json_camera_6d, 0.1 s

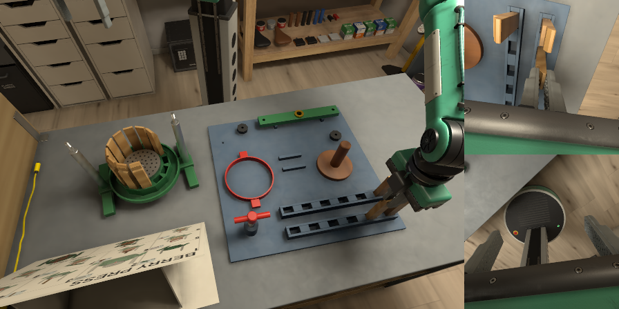R -370 -347 673, 2 56 83, -95 -24 18, 110. L 353 100 585, 2 56 83, 18 81 -55, 8. Base. Camera 684, -2 -56 -83
{"right": {"position": [-0.370, -0.347, 0.673], "rotation": [-0.304, 0.790, -0.532, -0.953, -0.243, 0.183], "gripper": 0.110}, "left": {"position": [0.353, 0.100, 0.585], "rotation": [0.983, -0.163, 0.087, 0.184, 0.815, -0.550], "gripper": 0.008}, "base": [0.000, 0.000, 0.000]}

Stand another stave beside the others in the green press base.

{"right": {"position": [-0.370, -0.347, 0.673], "rotation": [-0.304, 0.790, -0.533, -0.953, -0.242, 0.184], "gripper": 0.110}, "left": {"position": [0.353, 0.095, 0.576], "rotation": [0.983, -0.163, 0.087, 0.184, 0.814, -0.551], "gripper": 0.000}, "base": [0.000, 0.000, 0.000]}
